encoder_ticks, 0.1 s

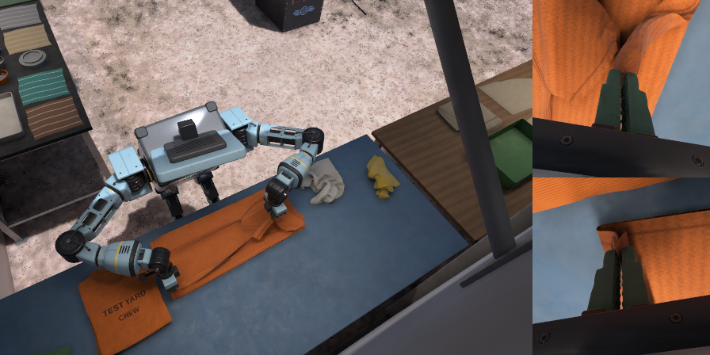R joints 121 61 -95 119 77 -79 -30, 493 -283 858, 22 0 -98, -98 1 -22, 5. L joints 131 53 -93 121 98 -91 -22, 437 224 930, 1 0 -100, 100 0 1, 4. Torso joints 356. Base. Camera 1013 -257 2323, -45 33 -83, 51 86 6
3426,2739,965,3402,2923,1145,1708,5,3539,2646,991,3427,3158,1010,1803,4,356,0,0,2048

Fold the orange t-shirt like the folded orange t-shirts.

3413,2761,961,3443,2873,1167,1737,5,3512,2670,981,3489,3128,1031,1840,4,356,0,0,2048
